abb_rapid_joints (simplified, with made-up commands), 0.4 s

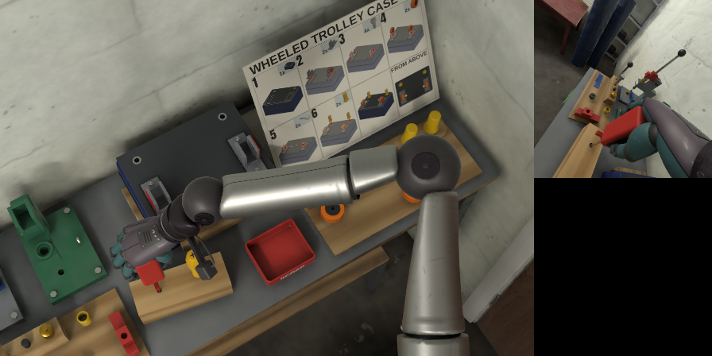R joints 9 68 76 97 -55 35 -25, 404 414 971, 4 8 -100, -14 99 7, 37, tips 15 20 126, 26 71 125, 5 73 124, -12 84 122, -28 85 110. Torso joints 716. Base. Camera -82 262 2330, 42 -6 -91, -17 -99 -1
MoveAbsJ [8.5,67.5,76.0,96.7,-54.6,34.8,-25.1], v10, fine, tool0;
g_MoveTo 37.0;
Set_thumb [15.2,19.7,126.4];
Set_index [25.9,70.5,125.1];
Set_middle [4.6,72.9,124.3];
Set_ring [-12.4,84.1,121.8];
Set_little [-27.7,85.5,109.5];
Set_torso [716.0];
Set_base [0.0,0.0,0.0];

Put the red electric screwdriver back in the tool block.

MoveAbsJ [7.2,69.9,72.1,96.9,-56.7,31.0,-25.3], v80, fine, tool0;
g_MoveTo 21.9;
Set_thumb [19.2,45.2,121.0];
Set_index [23.8,58.8,122.2];
Set_middle [4.5,60.4,120.1];
Set_ring [-12.5,84.4,121.8];
Set_little [-27.7,85.4,109.5];
